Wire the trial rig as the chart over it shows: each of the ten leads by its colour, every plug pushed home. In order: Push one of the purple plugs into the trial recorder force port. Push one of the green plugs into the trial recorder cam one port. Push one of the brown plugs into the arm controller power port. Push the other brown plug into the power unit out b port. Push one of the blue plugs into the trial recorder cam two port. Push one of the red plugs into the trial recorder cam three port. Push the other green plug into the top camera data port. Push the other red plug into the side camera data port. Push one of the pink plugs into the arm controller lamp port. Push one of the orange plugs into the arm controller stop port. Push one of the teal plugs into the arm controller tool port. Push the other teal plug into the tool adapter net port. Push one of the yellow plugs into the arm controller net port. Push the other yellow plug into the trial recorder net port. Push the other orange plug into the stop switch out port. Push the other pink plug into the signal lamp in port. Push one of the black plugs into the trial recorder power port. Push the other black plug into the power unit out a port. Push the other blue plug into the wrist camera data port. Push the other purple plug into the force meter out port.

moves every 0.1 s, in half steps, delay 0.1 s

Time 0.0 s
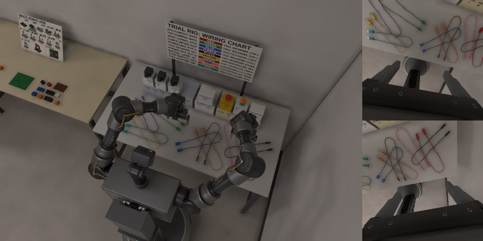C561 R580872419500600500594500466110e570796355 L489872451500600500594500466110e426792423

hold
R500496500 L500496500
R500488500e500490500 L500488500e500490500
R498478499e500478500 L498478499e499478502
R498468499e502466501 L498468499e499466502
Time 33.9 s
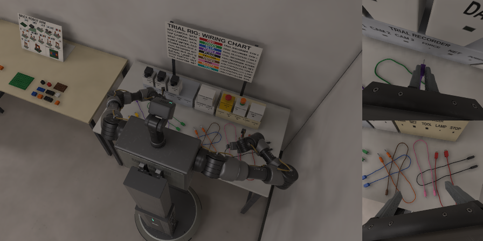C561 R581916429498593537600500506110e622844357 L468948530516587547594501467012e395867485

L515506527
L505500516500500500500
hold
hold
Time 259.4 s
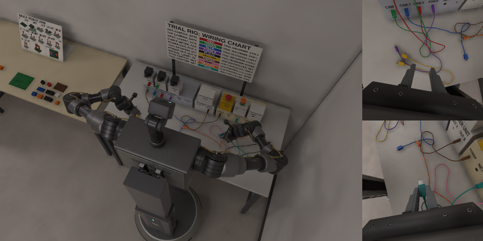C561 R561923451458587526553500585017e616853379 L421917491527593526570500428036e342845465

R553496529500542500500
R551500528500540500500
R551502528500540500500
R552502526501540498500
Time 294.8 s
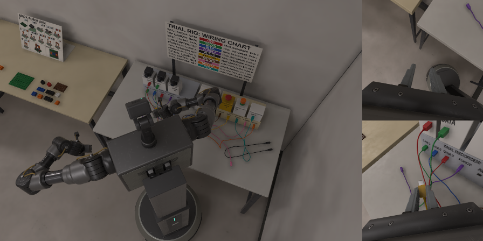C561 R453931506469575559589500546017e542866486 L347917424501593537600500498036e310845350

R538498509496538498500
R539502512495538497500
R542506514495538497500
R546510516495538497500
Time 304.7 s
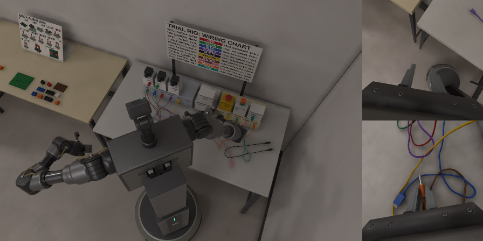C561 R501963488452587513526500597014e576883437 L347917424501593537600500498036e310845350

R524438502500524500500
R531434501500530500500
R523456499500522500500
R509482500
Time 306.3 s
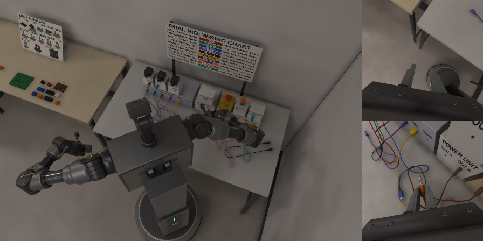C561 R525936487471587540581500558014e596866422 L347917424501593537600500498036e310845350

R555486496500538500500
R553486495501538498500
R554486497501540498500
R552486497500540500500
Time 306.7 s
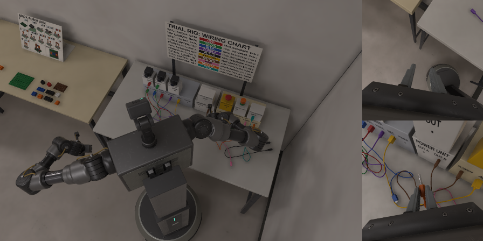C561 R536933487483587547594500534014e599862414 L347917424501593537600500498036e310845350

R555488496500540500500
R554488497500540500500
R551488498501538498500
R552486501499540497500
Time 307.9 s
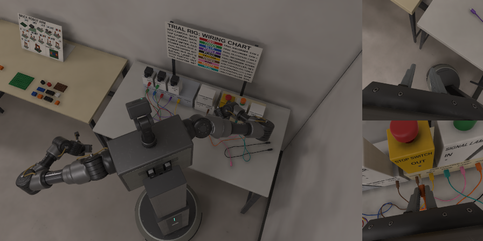C561 R565926493518587546593500463014e605848424 L347917425501593537600500498036e310845350

hold
hold
hold
R499500502
hold
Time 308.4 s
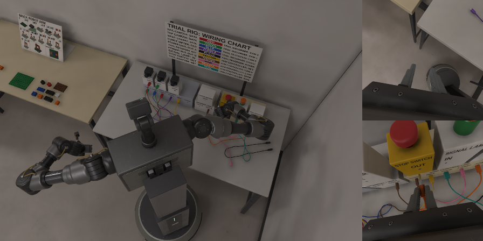C561 R565926493518587547593500463014e605847425 L347917424501593537600500498036e310845350

hold
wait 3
R506500506
R512498511
R512498516
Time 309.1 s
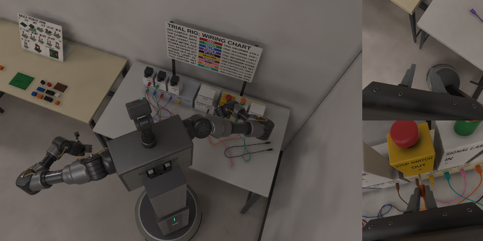C561 R566926494518587547593500463014e605847425 L347917424501593537600500498036e310845350

R510498515
R507500515
R506500515
R503500511
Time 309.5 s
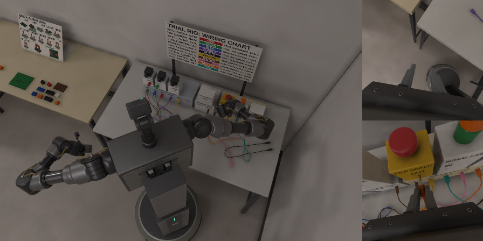C561 R568926497518587546593500463014e605847426 L347917424501593537600500498036e310845350

hold
hold
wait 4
R501500507
R504500514
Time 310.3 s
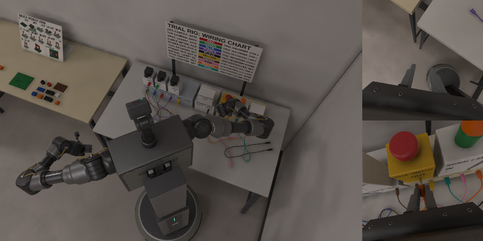C561 R568926498518587546593500463014e605847427 L347917424501593537600500498036e310845350

R506500519
R508500523
R509500521
R510500524
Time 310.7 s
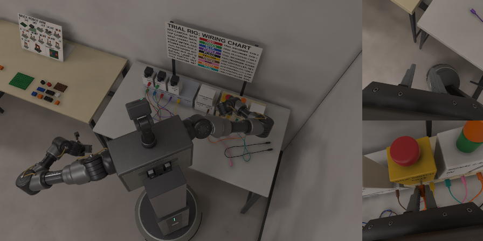C561 R569925501518587546593500463014e605846429 L347917424501593537600500498036e310845350

R511500529
R510500528
R508500523
hold
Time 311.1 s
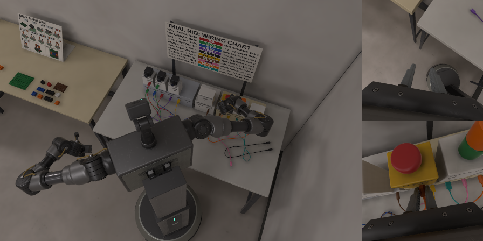C561 R570925503518587545593500464014e604846431 L347917424501593537600500498036e310845350

hold
hold
R502500508
R498500499
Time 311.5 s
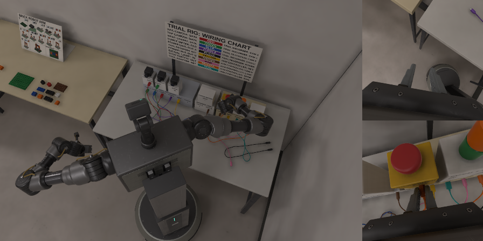C561 R570925503518588545593500464014e604846431 L347917424501593537600500498036e310845350

R498500495
hold
hold
R497500496500500500514
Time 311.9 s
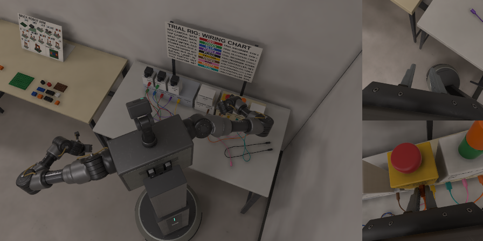C561 R570926503518587547593500463014e604846429 L347916425501593537600500498036e310845350

R497500496500500500513
hold
hold
R499498497 L504500502500502500497
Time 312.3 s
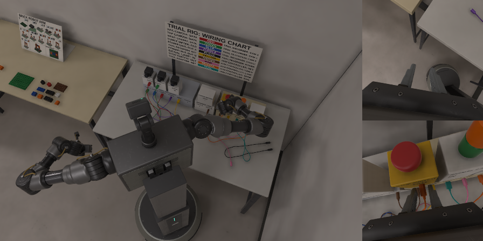C561 R570926503518587547593500463027e604847429 L347917424501593537600500498036e310845350

R493498485500498500500 L516502516500510500500
R481496472503496499500e505500478 L534506530503522499500
R460494460511486497500 L548510542503530499500
R443490455516474495503 L558510548503534499496
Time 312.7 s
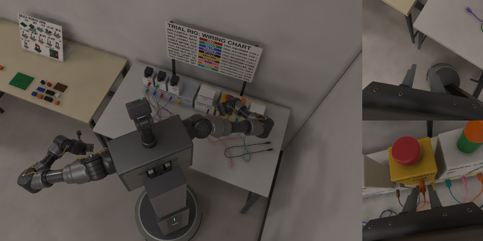C561 R567925499518586548594500466027e605848423 L352917429505592538599500488033e311849355

R430488448516468495500 L563510552504538500500
R425486450515466497505 L564510553504538500500
R418486453513464498500 L563510555503538499500
R414488458510462499500 L564510558504538497500
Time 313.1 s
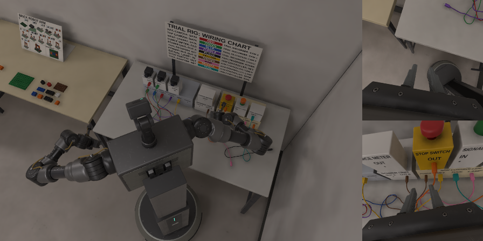C561 R553923488508580560599500487032e597863398 L365920439515592537593500462029e316857369

R413488468504462500500 L565512556504538497500
R420490479500464500500 L561510551504536497500
R424492493497462501500 L555508546503534499500
R430494503495462502503 L543506537503528499500
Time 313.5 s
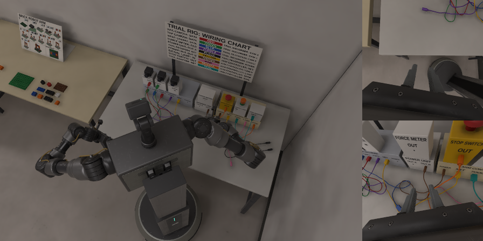C561 R537920483494578562599499510032e593867393 L376922449525590534581500442029e320862379

R432492508491462500500 L527504522501516498500
R434492512489462496500
R440492515487464495500
R446494516485466494500e490452661
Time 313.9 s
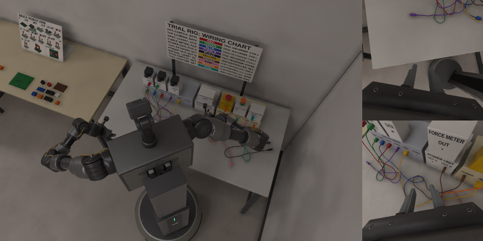C561 R521919484478582553592500539035e600856428 L382923454530590532573500432029e323864385

R452494517486468492500e467482632 L500500500
R455494519486470492500e453502611
R460494524485468490500e448504604
R460494528484468487500e443502601
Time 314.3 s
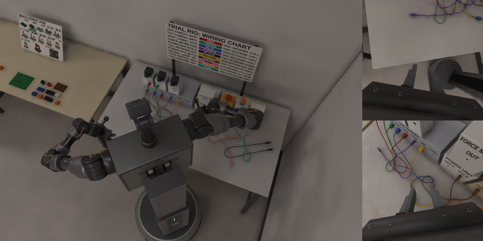C561 R511918488471587540581500559035e592855452 L382923454530590532573500432029e323864385

R462494527486470488500e443498587
R468494526488474489500e450496571
R480496516493482492500e466496545
R491496509
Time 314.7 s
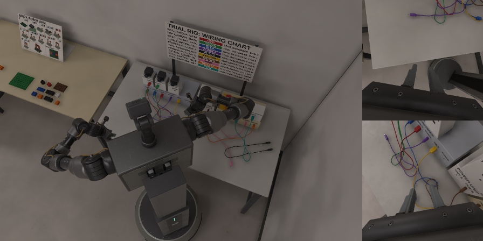C561 R503916494472592526567500574035e582855466 L382923454530590532573500432029e323864385

R500500500
hold
hold
hold
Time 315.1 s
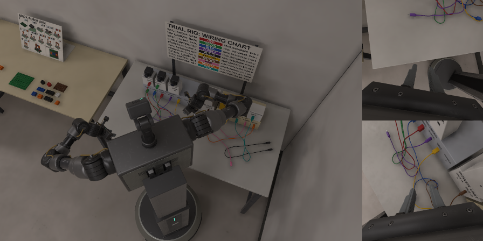C561 R503916494472593525566500575035e582855467 L382923454530590532573500432029e323864385

hold
L498500499
L496500498
hold
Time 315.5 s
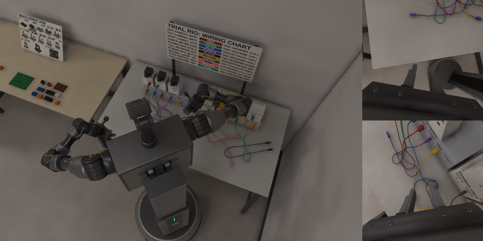C561 R503916494472593525566499575035e582855467 L382923454530590532573499432029e323864385

hold
hold
B500500498
B500500493
B500500486
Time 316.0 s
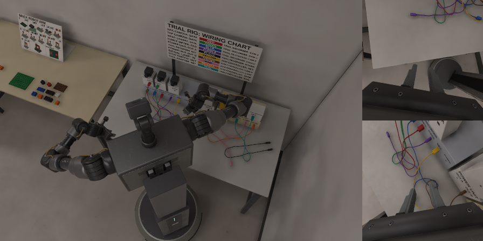C561 R503916494472593525566499575035e583855466 L382923454530590532573500431029e323864386

B500500479
R503500499 L502500501 B500500472
B500500465
L502500501 B500500460
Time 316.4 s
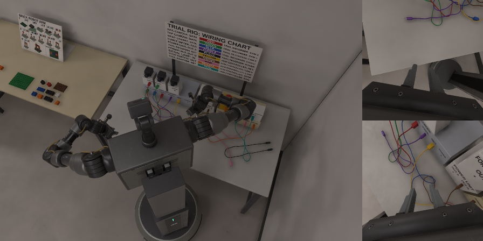C561 R512916491474593527571499570035e590855456 L388923460533590529568499426029e325864398

L502500501500502500500 B500500454
B500500449
B500500443
R503498499 B500500438
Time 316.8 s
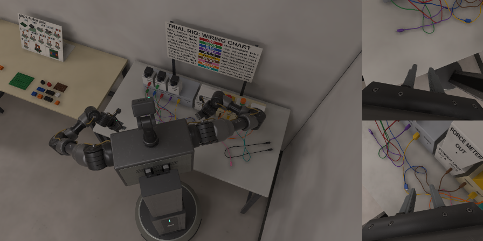C561 R530916482478593531581499559035e602855435 L403923470537590524555499417029e332864419

L503498499 B500500435
R501500498 B500500430
B500500428
B500500425
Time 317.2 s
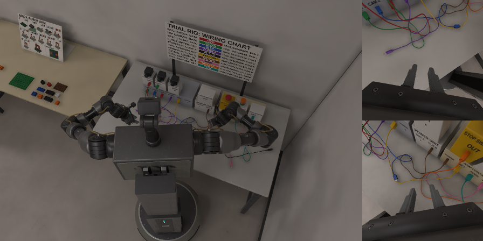C561 R552916467485593535591500541035e613854404 L426923481541590516537499407029e345864446

B500500421
L500500500 B500500418
B500500418
B500500416
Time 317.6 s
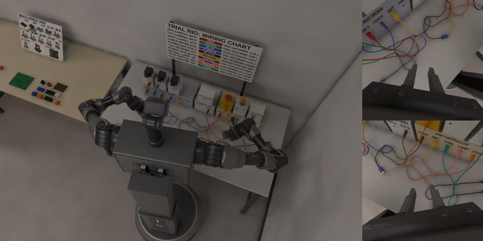C561 R573916443494593537598500518035e618854367 L454923487543590505514499401029e368864473

B500500416
B500500418
B500500418
B500500418
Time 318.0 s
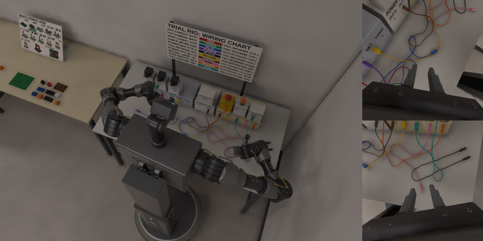C561 R587916417502593538600500495035e615854338 L481923487544590496491499400029e390864490

B500500420
B500500424
B500500425
B500500430
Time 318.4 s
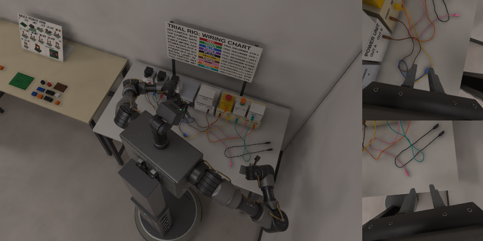C561 R595916385511593536596500471035e602854302 L509923480541590485467499406029e422864505

B500500433
B500500436
B500500443
B500500447
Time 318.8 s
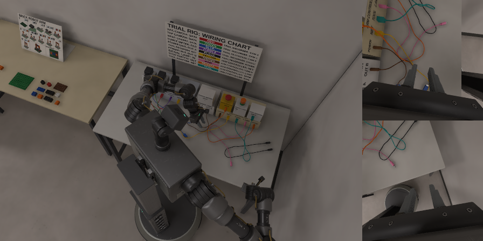C561 R595916355519593532587500450035e582854270 L533923467537590476446499416029e457864511

B500499452
B500499458
L497500501 B499499465
B499499471
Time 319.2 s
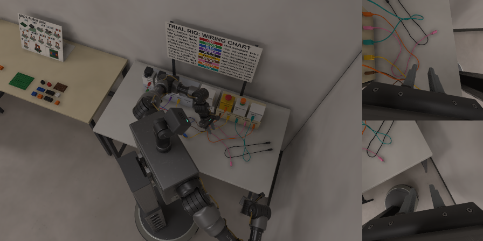C561 R592916339523593530579500439035e570854258 L545923457533590472436499423029e473864511

R499498502 B500499477
L499500502 B500499484
R503500504 B500499491
L499500502
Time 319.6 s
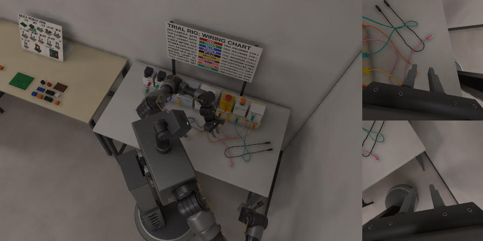C561 R590916330525593528575500434035e562854251 L551923451531590469431500428029e482864510

R499500502
hold
hold
hold
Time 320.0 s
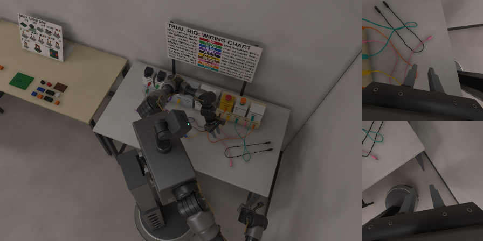C561 R590916329526593528574499433035e561855251 L551923451531590469430499428029e483864510

hold
L516516484500510500500
L534532466499520497500
L551546448497532496500
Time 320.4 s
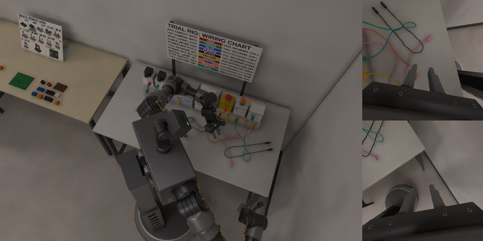C561 R589916330526593528574499433035e562855251 L554926447529590467425500433029e487866508

L559552439497536496500
L563556430496540498500
L563556430496540498500
L559556430498540499500
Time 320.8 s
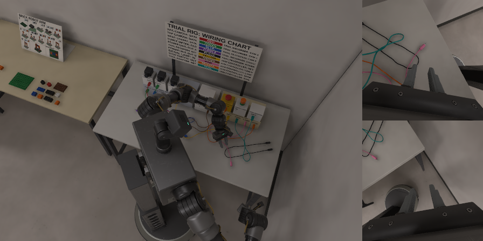C561 R590916329526593528574499433035e562855251 L565936436521588458412499453029e497870499

L555556432497540496500
L548554437497540496500
L539552446496540498500
L526540462498530499500
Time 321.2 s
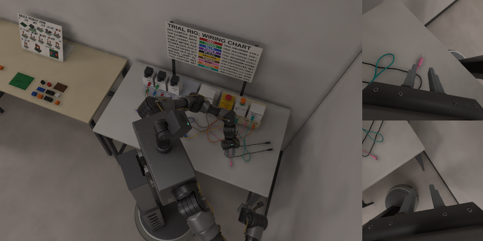C561 R590916329526593528574499433035e562855251 L577949421507587451401500484029e518870477

L513530475500518500500
L504518489501508498500
hold
hold
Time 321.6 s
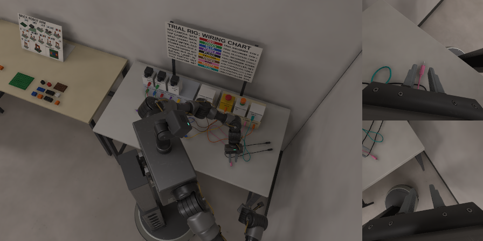C561 R590916329526593528574500433035e562855251 L579953417504587450400500493029e523869470

hold
hold
hold
hold
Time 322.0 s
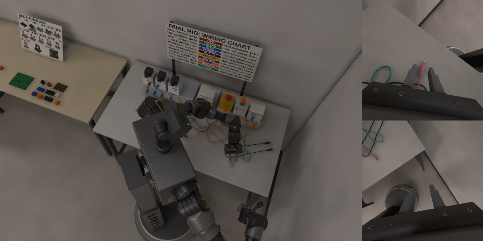C561 R590916329526593528574500433035e562855251 L579953417504587450400500493029e523869470

hold
L496524498500504500500
L495548497500508500500
L496552495500508500500
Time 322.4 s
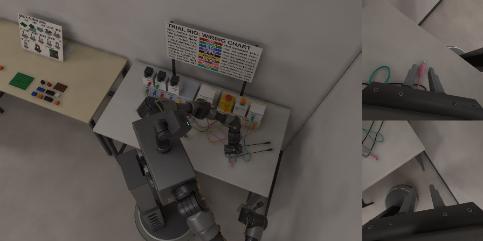C561 R590916330526593528574499433035e562855251 L578956417503587450400500495029e524869469

L498536499500504500500
L500522500
L499512502
hold
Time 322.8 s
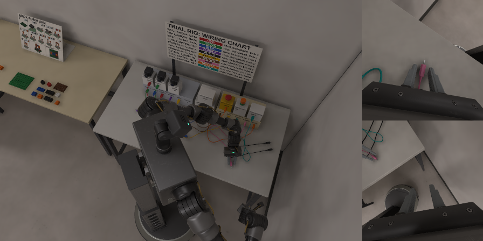C561 R590916329526593528574500433035e562855251 L578963417501587450400500497029e526871461

hold
L501500498500500500471
hold
hold
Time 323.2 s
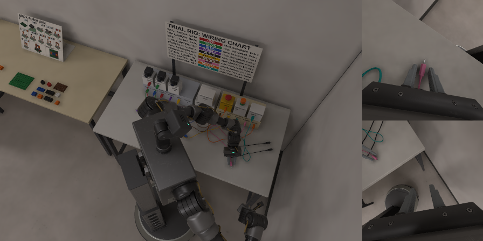C561 R590916329526593528574499433035e562855251 L578964417501586450400500497029e526871461

hold
hold
hold
L499496502
L500478504497494501500
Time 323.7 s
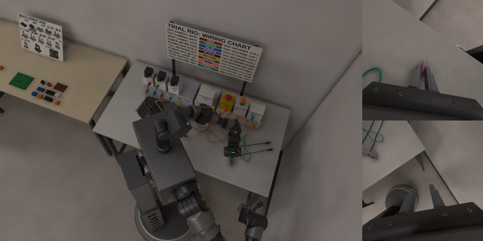C561 R590916329526593528574499433035e562855251 L578964417501587450400500497012e526871461

L500454509493488501500
L500436516491478500500
L501428519488470498500
L502422522488464498500
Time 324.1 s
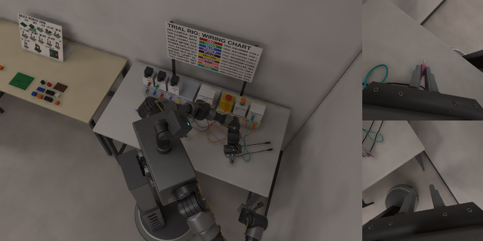C561 R590916329525593528574500433035e562855251 L578956418506585447401500489012e521871471

L504420523488462498500
L504424523490462497500
L504434523490464497500
L505448523491462495500
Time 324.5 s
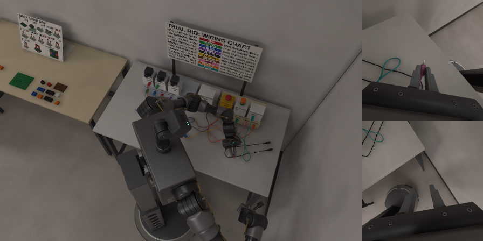C561 R590916329525593528574500433035e562855251 L579940423522581445407500463012e509874485

L505464523493462496500
L504476525493462496500e454514522
L504482525493462496500e454514518
L504490527495460497500e455518512
